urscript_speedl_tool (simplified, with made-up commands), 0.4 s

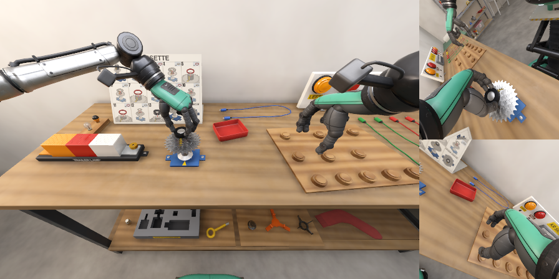R 245 220 253, 1 100 1, 0 -1 100, 60, tips 15 9 124, 24 84 125, 6 85 125, -10 40 66, -22 39 59. L -88 259 333, 1 100 0, -96 1 28, 33, tips 16 -23 124, 24 -70 125, 6 -72 125, -10 -43 56, -22 -42 51. Base. Head 0 33. Camera 1273, 0 67 74, 100 0 0

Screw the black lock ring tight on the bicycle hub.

right: speedl(in_tool([0.000, 0.000, 0.000, 0.00, 0.00, 0.00]), a=5)
right: rq_move(94)
right: set_thumb([0.000, 0.000, 0.000])
right: set_index([0.000, 0.000, 0.000])
right: set_middle([0.000, 0.000, 0.000])
right: set_ring([0.000, 0.000, 0.000])
right: set_little([0.000, 0.000, 0.000])
left: speedl(in_tool([-0.003, 0.005, -0.002, 0.00, 0.01, 1.36]), a=5)
left: rq_move(207)
left: set_thumb([0.000, 0.000, 0.000])
left: set_index([0.000, 0.000, 0.000])
left: set_middle([0.000, 0.000, 0.000])
left: set_ring([0.000, 0.000, 0.000])
left: set_little([0.000, 0.000, 0.000])
set_base([0.000, 0.000, 0.000])
set_head([0.00, 0.00])
